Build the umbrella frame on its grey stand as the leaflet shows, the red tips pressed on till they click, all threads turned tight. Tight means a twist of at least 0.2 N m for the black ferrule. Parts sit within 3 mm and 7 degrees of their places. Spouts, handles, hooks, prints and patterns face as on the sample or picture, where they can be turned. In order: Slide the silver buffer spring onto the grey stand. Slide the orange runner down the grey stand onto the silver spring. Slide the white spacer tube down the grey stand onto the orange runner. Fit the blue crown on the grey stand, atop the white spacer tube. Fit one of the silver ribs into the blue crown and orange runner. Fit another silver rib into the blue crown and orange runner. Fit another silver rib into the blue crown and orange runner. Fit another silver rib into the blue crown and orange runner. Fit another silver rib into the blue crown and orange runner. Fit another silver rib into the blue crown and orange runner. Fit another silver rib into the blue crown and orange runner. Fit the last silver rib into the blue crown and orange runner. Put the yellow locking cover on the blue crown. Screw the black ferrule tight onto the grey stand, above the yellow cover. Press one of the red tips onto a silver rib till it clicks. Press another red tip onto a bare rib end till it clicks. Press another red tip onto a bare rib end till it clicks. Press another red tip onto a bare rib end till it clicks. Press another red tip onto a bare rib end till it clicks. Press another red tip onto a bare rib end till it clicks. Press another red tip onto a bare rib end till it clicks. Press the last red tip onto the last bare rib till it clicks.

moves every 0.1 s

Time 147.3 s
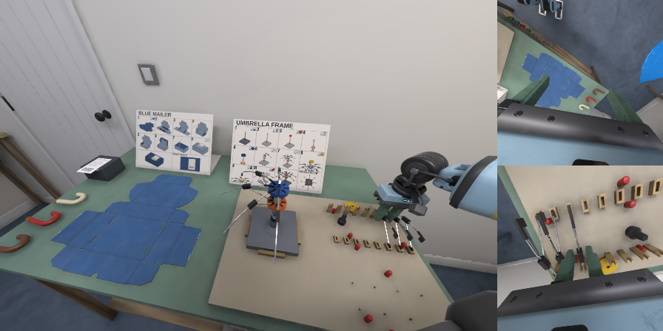C536 R613618335500600500401500517022e639550264 L371517269500600501402500479110e370500201 E488536

R502503500
R503502500
hold
hold
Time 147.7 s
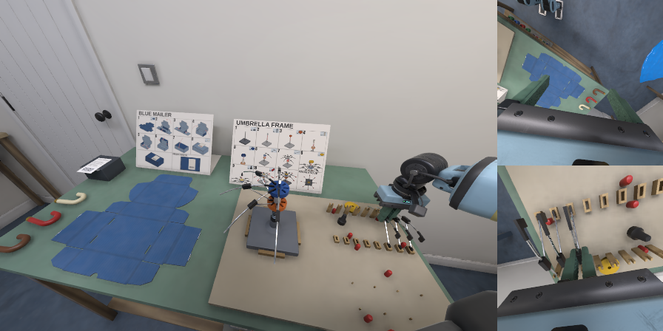C536 R614619335501600500401500517008e639551264 L371517269500600501402500479110e371500202 E488536

hold
R501490500
R501480500500500500500
R500479500
